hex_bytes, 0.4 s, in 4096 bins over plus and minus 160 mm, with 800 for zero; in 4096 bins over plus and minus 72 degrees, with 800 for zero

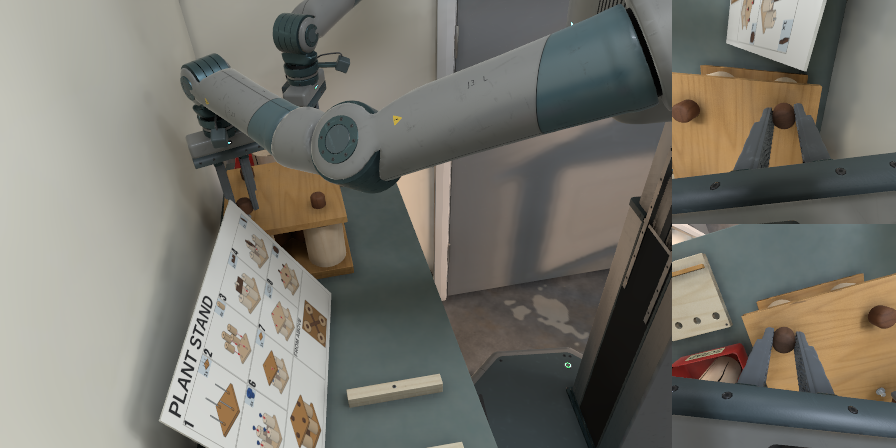R -112 566 959, 0 100 -1, -27 -1 -96, 28. L -248 567 783, 0 100 0, -94 0 -35, 29. Base. Camera 768, -7 63 77, 99 12 0

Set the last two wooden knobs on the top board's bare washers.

7987FF824800800800FFF77F7F6820800800800FFF800800800
